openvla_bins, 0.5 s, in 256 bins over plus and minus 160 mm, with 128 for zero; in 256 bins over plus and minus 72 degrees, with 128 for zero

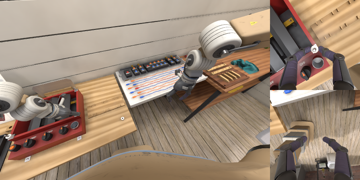R 220 50 487, 0 64 77, 99 -11 10, 45, tips 0 -31 146, 0 30 146. L -357 142 537, 4 33 94, 99 10 -8, 18, tips 0 17 146, 0 -18 147. Base. Camera 1456, 0 -64 -77

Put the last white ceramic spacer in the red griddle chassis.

128 128 128 128 128 128 90 128 128 128 128 128 128 128 128 128 128 128 128 67 128 134 128 128 123 128 128 128 128
